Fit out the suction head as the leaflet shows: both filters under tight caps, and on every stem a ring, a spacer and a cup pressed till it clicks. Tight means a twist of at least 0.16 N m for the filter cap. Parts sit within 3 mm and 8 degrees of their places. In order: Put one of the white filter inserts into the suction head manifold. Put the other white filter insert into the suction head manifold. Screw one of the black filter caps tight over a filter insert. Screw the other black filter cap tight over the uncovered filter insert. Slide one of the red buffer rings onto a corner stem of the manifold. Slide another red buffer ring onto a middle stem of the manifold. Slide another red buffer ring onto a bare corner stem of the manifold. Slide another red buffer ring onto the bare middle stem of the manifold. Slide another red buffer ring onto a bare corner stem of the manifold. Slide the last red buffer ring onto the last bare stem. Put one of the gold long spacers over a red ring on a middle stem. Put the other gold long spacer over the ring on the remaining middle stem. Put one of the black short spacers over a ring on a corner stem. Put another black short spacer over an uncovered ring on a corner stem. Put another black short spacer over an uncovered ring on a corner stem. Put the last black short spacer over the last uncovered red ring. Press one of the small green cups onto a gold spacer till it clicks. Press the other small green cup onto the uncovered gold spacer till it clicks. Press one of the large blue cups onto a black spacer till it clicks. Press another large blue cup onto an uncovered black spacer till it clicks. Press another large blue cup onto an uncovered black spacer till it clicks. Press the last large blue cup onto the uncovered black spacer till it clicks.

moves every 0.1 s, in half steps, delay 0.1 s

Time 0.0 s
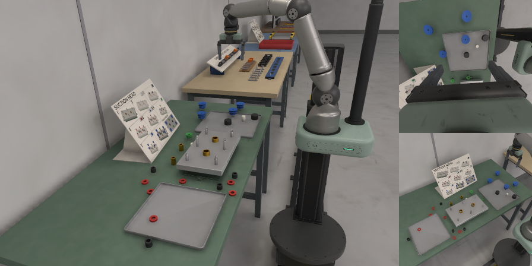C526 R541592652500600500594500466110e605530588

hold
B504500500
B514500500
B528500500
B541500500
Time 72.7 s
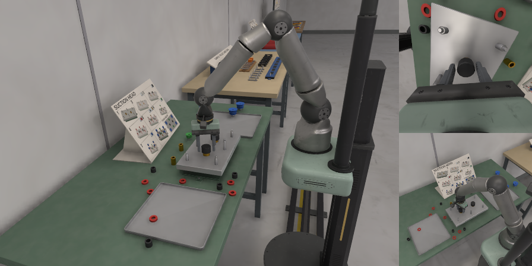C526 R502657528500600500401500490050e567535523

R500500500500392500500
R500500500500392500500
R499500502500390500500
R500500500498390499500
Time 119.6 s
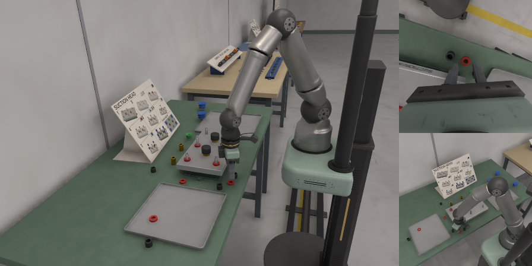C526 R524668495500600500505499400035e569535520

R498534499
R500520500
hold
R500502500
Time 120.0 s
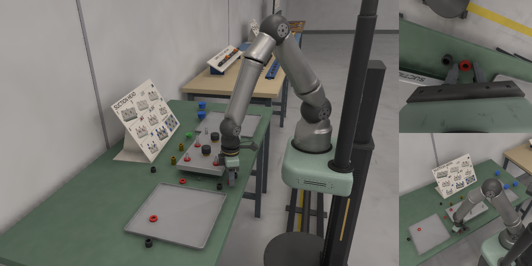C526 R524676495500600500504500400035e563538517

R500500500500500500465
R500500500
hold
hold
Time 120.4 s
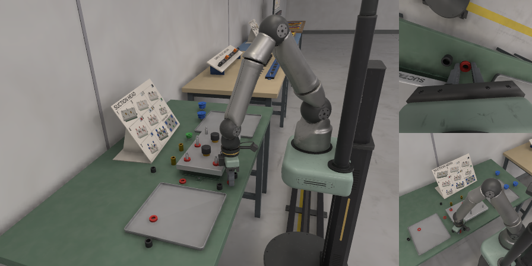C526 R524676495500600500504500400027e563539517

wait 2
R500488500
R500472500
R500446503
R499422504
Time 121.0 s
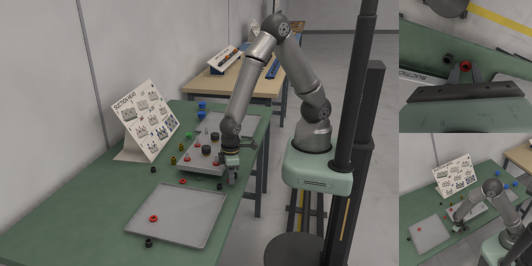C526 R524673495500600500505500400027e566537518

R500406513
R500402523
R499404537
R497414553
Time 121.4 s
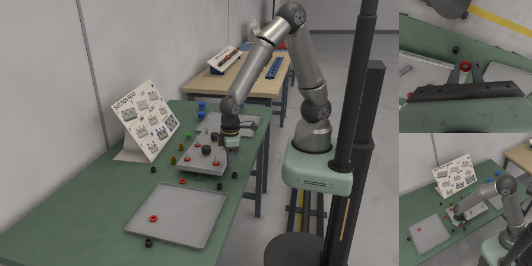C526 R524653498500600500504500400027e581529525

R496436575
R495460592
R495482602
R495496605
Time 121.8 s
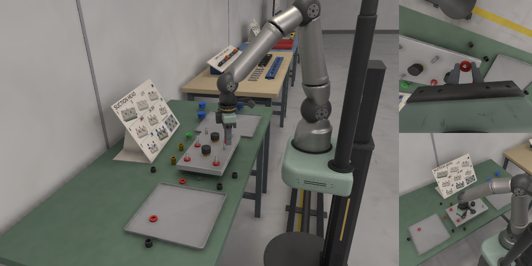C526 R523639514500600500505500400027e593525530

R496508598
R497514583
R497518550
R498520519
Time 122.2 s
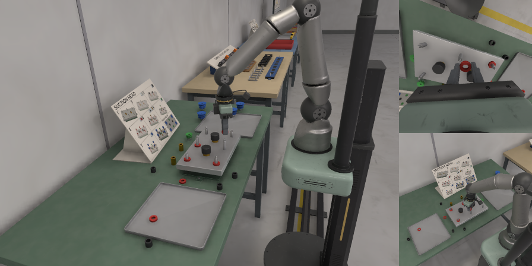C526 R522640535500600500505500400027e593525534

R500516503
R500508500
hold
hold
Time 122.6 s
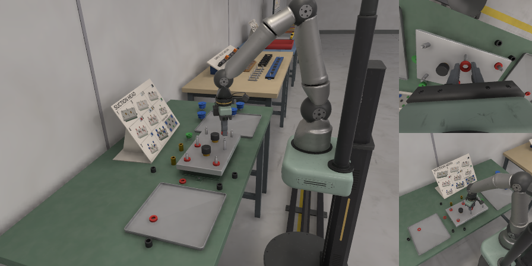C526 R522643537500600500505500400027e591526535

hold
R501510498
R501518498
R500526500
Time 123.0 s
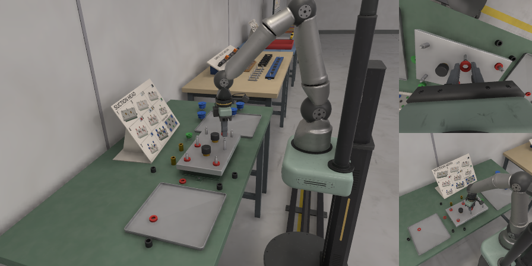C526 R522644537500600500504500400027e590526535

R500532500
R500530500
R500524500
R500528500
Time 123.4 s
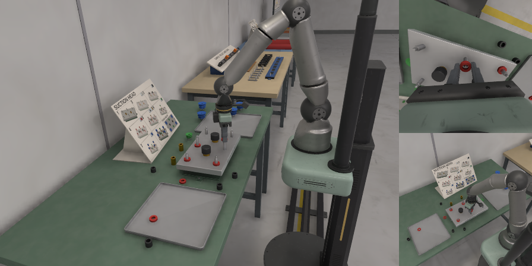C526 R522651537500600500504500400027e586527535

R500536500
R500538500
R500534500
R500524500
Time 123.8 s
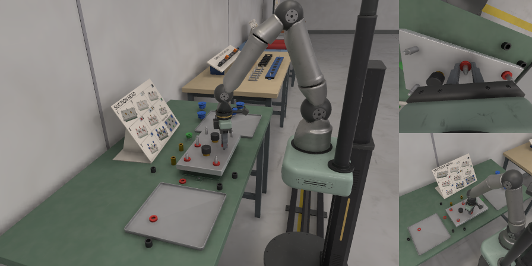C526 R522658537500600500504500400027e580529536

R500514500
R500506500
hold
hold
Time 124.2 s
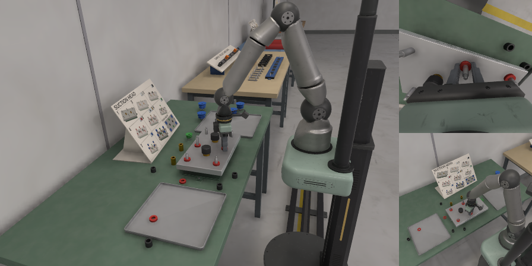C526 R522661537500600500504500400027e577530536

R500500500500500500514
R500500500500500500513
hold
hold
R500498500
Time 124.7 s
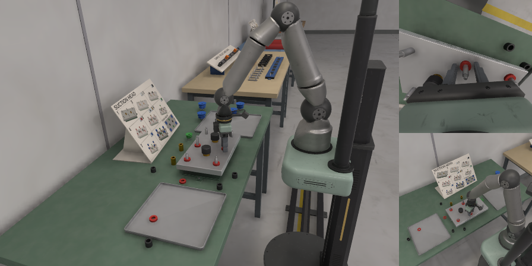C526 R522661537500600500504500400040e577530536

R500488500
R501472498
R496448495
R490428487500500500506
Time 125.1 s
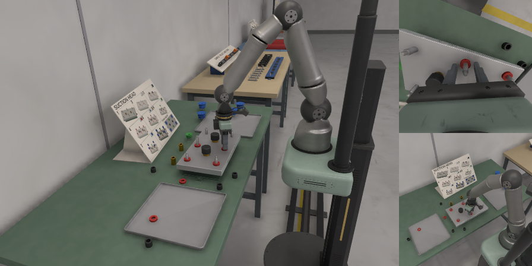C526 R522655537500600500504500400040e582528535

R474422468
R462432448
R448460430
R440488421
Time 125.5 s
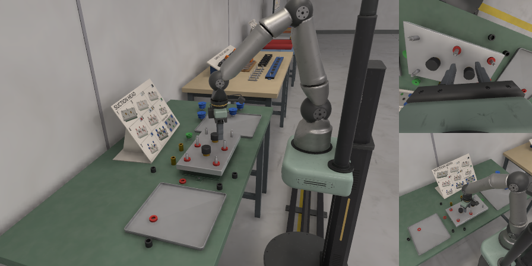C526 R514640526500600500504500400046e586527533

R436510416
R436520416
R438522417
R436522416
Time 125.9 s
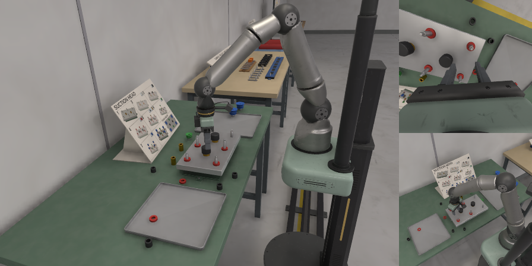C526 R502643510501600501504501400046e575531529

R436522416
R438524417
R436522419
R436522419
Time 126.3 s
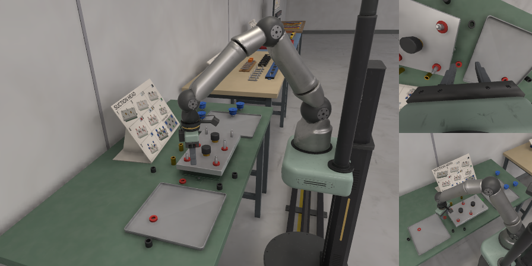C526 R486649489501600501505501400046e557543519

R436522419
R438522417
R438522417
R438524417
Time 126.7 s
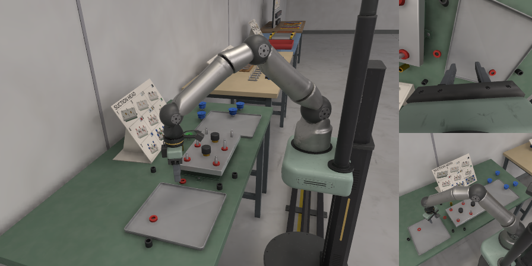C526 R474653473501600501504501400046e548553511

R438524417
R438524420
R443528426
R450530437
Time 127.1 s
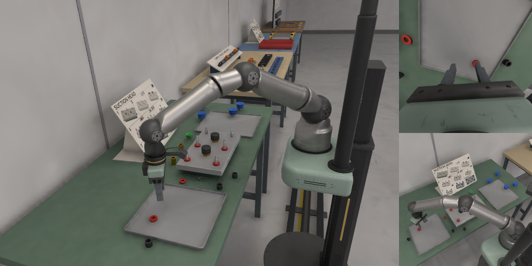C526 R460658455501600501505501400046e537572499

R471528463
R490524487
R497512498
R498508499
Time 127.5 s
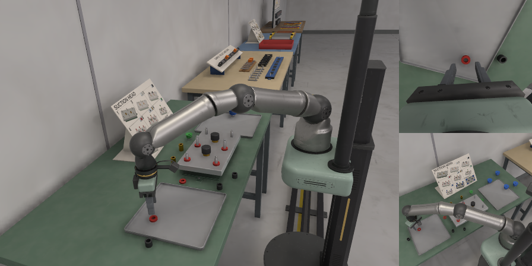C526 R455664448500600501504500400046e532589492

hold
hold
hold
hold
R500512500
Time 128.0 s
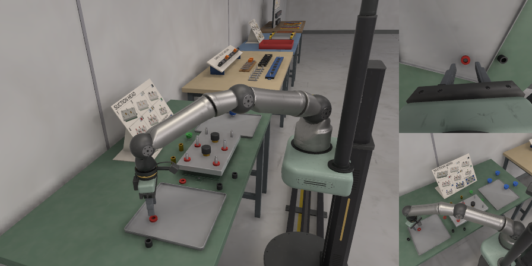C526 R455664448500600500505500400046e532589492

R498528499
R497540500
R497544500
R499536502
